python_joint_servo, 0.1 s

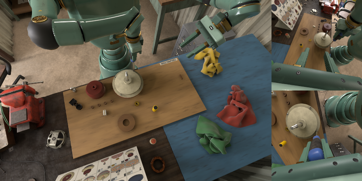R joints 114 3 -99 105 130 -94 40, 360 54 226, 0 -1 -100, -100 2 0, 29. L joints 84 57 -51 92 156 -109 -16, 501 237 360, -1 -71 -70, -100 1 0, 45. Torso joints 292. Base. Camera 770 -78 801, -36 13 -93, 34 94 0
right.servo_j([1.986, 0.049, -1.727, 1.839, 2.277, -1.649, 0.694])
right.gripper.move(0.029)
left.servo_j([1.474, 0.997, -0.891, 1.607, 2.715, -1.908, -0.273])
left.gripper.move(0.045)
torso.move(0.292)
base.move(0.000, 0.000, 0.000)

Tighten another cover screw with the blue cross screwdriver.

right.servo_j([1.899, 0.058, -1.650, 1.839, 2.260, -1.773, 0.260])
right.gripper.move(0.019)
